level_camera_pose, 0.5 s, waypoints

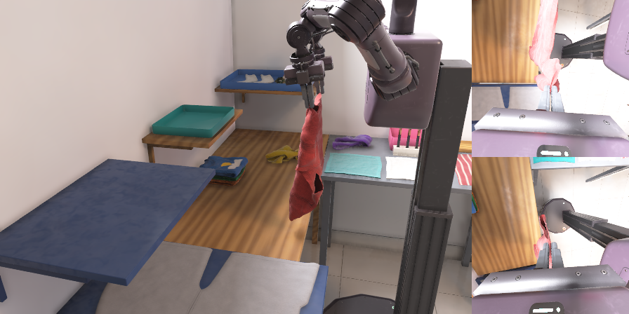R 307 365 1488, 15 98 -11, 94 -18 -28, 5. L 214 330 1189, 20 98 5, 94 -17 -30, 3. Base. Camera 1624, -1 39 92, 100 3 0
R577591622515598489594482472005 L554583547520598505594483470003 B500500500

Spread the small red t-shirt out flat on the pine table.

R577604622515598489594482472007 L553596547520598505594483470005
